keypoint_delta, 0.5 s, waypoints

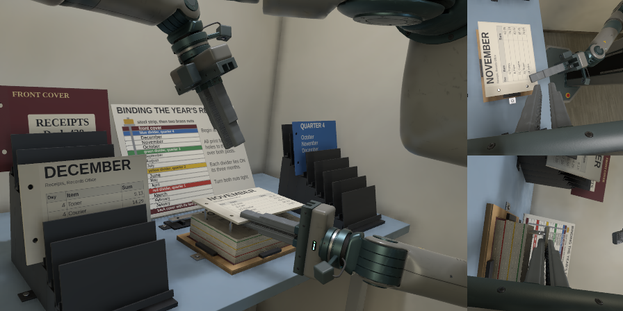R 56 289 749, -83 1 55, -1 -100 0, 4. L 12 133 742, 49 87 -6, 62 -40 -67, 14. Base. Camera 383, 2 21 98, 100 -10 0

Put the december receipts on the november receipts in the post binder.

R500511501499494498499503498 L386474454471518498470511500 B500500500
